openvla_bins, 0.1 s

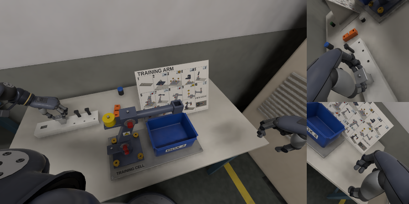R 390 129 429, 0 66 75, -43 -68 60, 41, tips 15 18 124, 23 75 125, 6 75 126, -10 40 66, -21 39 60. L -493 76 672, 0 67 75, -96 21 -19, 30, tips 15 -23 124, 24 -68 126, 6 -69 125, -9 -40 58, -21 -40 53. Base. Head 19 48. Camera 649, 0 -66 -75

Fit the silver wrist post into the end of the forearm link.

128 128 128 128 128 128 109 128 128 128 128 128 128 128 128 128 128 128 128 128 128 128 128 121 120 128 128 128 41 128 128 128 128 128 128 128 128 128 128 128 128 128 128 128 128 128 128 128 128
